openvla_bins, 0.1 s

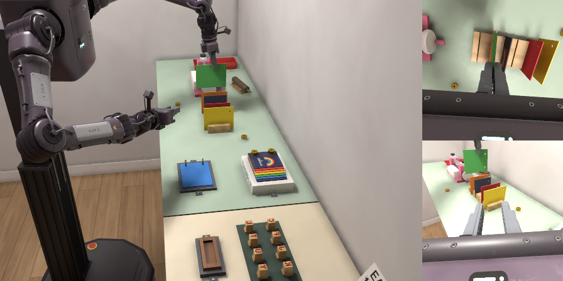R -139 -112 1499, 46 -29 84, 89 8 -46, 28. L 16 -340 1895, 17 86 48, 20 45 -87, 2. Base. Camera 913, -2 -86 -51

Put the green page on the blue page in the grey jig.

128 128 128 128 128 128 64 123 137 110 118 114 126 0 128 128 128
